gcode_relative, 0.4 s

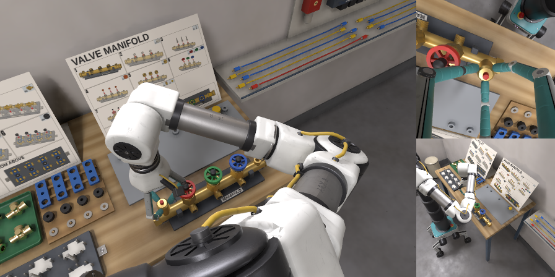R 330 -178 96, 0 0 -100, 1 100 0, 26, tips 0 -19 199, 17 10 199, -17 9 200. Base. Camera 10 -193 769, 55 -20 -81, -38 -92 -3

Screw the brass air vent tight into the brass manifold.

G91 G1 X-0.2 Y0.8 Z0.3 A0.2 B0.1 C-1.9 S31.2
M100 (thumb) 0.0 -9.7 2.3
M100 (index) 13.2 6.7 3.3
M100 (middle) -12.6 7.1 2.9
